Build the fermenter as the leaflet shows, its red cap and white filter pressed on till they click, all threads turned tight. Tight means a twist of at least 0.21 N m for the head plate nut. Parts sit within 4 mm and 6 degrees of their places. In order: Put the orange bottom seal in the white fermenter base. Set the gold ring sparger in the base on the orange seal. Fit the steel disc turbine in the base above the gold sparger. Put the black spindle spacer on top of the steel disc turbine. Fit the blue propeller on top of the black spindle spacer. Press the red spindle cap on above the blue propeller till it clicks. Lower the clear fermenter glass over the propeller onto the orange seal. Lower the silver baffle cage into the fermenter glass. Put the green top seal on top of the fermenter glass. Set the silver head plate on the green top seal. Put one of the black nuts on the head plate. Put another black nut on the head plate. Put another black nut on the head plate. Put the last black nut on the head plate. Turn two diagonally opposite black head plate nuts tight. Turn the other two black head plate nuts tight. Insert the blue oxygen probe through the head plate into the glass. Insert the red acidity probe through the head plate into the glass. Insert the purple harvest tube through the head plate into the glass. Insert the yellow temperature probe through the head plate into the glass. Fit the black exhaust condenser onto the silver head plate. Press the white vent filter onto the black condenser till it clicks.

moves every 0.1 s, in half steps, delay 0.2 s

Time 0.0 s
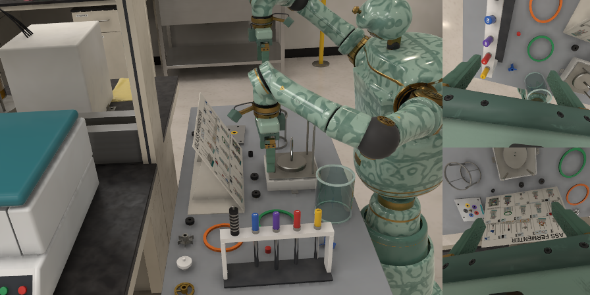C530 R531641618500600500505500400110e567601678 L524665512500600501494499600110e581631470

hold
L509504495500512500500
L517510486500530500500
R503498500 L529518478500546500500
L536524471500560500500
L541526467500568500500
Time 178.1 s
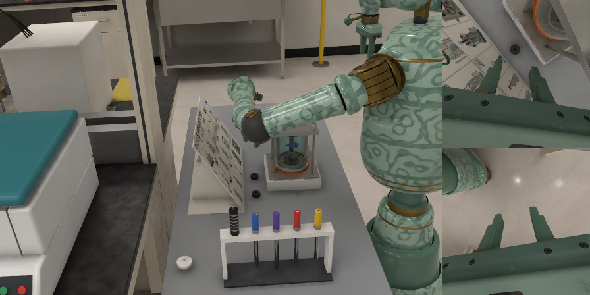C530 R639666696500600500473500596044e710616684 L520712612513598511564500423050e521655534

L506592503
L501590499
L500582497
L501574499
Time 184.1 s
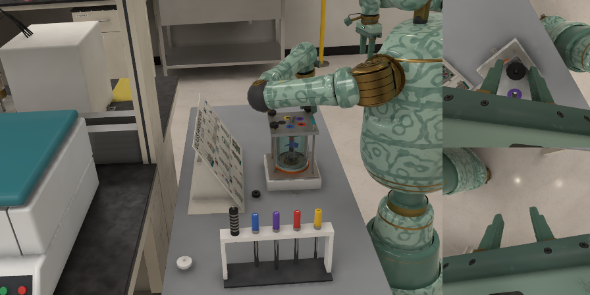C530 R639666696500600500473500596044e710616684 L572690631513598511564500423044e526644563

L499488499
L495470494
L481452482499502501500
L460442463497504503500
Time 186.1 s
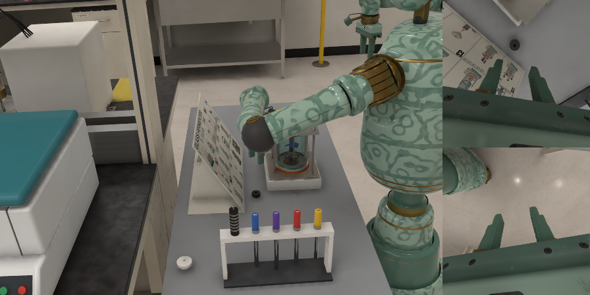C530 R639666696500600500473500596044e710616684 L521720584500600500550499413044e521651512

L501586501
L501566501
L503538500
L503516500
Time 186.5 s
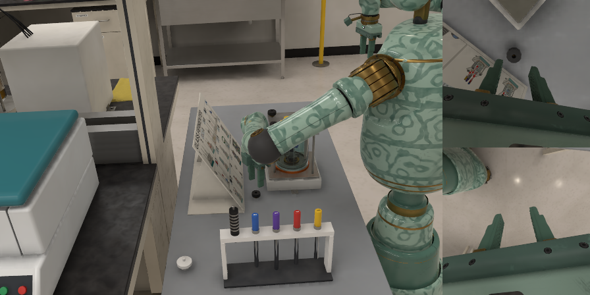C530 R639666696500600500473500596044e710616684 L520736584500600500550500413044e524659514

hold
hold
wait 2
L497518506500502500506
L496538507
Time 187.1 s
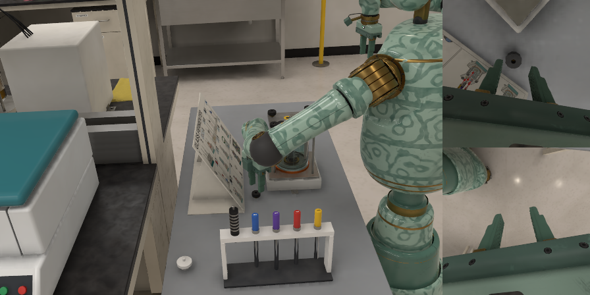C530 R639666696500600500473500596044e710616684 L521738584500600500550500413044e525660515

L497542506
L500534503
L501518499
hold
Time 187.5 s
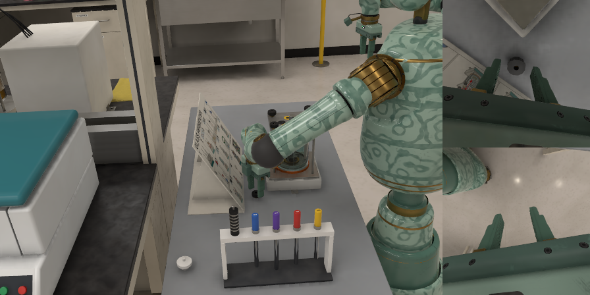C530 R639666696500600500473500596044e710616684 L520746585500600500549500413050e526665518

hold
hold
L500500500501500499460
L500500500501500499460
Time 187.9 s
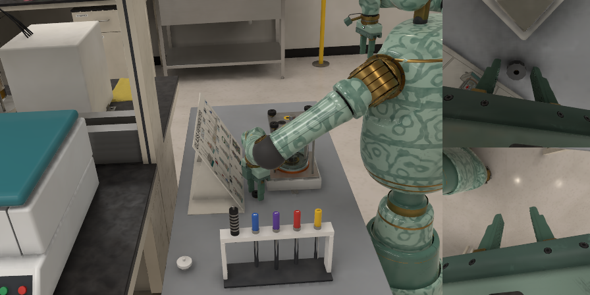C530 R639666696500600500473500596044e710616684 L520747585500600500549500413050e527665518

L500498500500500500465
hold
L501490499
L501472499
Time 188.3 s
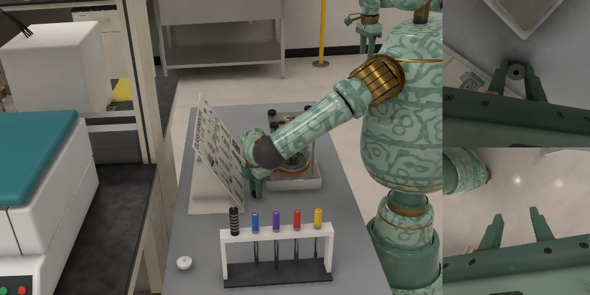C530 R639666696500600500473500596044e710616684 L520747585500600500549500413028e527665518

L500450500
L500432500
L500424500
L500424500
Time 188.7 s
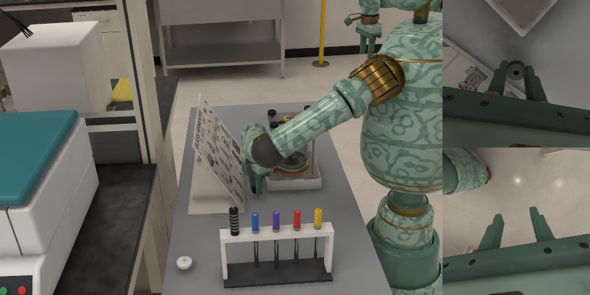C530 R639666696500600500473500596044e710616684 L520739585500600501549501413028e524660515

L500434500
L500448500
L501470501
L500488500
